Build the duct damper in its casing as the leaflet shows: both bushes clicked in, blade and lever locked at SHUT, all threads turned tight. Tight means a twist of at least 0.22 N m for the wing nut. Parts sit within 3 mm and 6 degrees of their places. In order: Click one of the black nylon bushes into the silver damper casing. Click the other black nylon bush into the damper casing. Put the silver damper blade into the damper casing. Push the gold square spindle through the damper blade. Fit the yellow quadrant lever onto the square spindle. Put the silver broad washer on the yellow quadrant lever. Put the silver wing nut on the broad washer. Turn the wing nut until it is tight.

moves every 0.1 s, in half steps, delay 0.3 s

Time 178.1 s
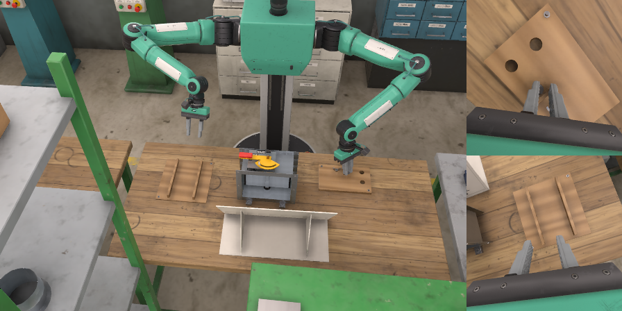C548 R445850590488588454403500525040e383779673 L610889566512597478417498445017e675793621

L513518509
L511508510505498495517
L506492507
L496478501502498500500
L493472497502488500500
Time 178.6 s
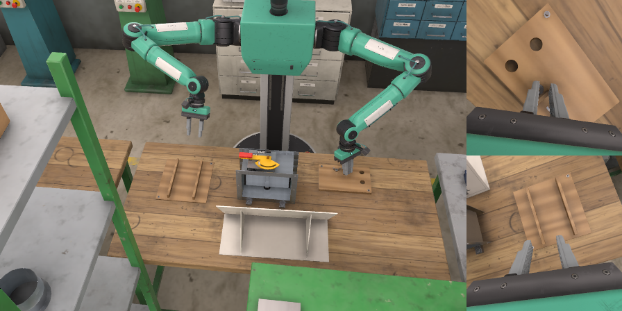C548 R446850589488588454403500525040e383779673 L610889566512597478417498445018e675793622

L497476503500478498500
L499484506500470498500e487492487
L502490508500466500500e489496490
L503492505500464500500e492498492
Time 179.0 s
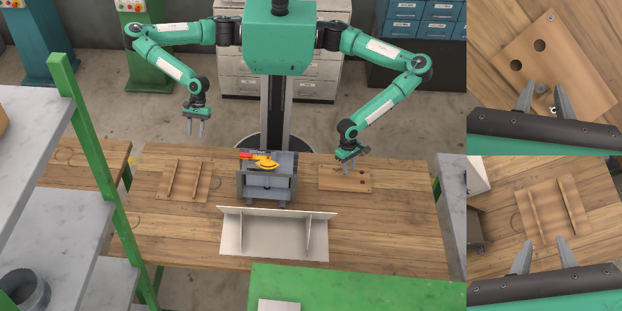C548 R446849589488588454403499525040e383779673 L611885566514597481420500439034e674791621

L504492507500462500500e492500492
L501490506500464500500
L502494508500464500500
L502494508500464500500
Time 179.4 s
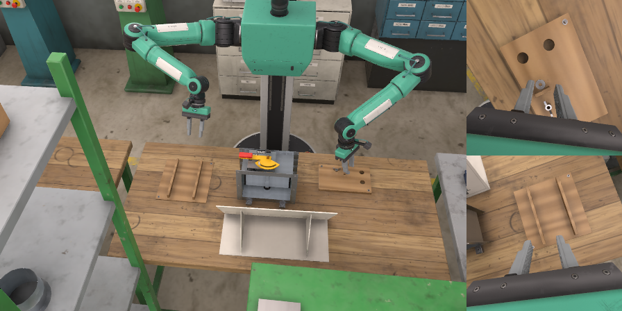C548 R446849589488588454403499525040e383780673 L611883568519597485438500422034e673790619

L501492506500466500500
L501492506500472500500
L501496506500482500500
L501498504500490500500
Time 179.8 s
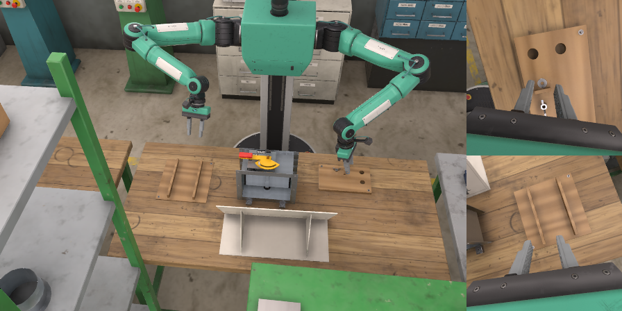C548 R446849589488588454403499525040e383779673 L611881569522597490461500408034e672791618

hold
hold
hold
L502508501
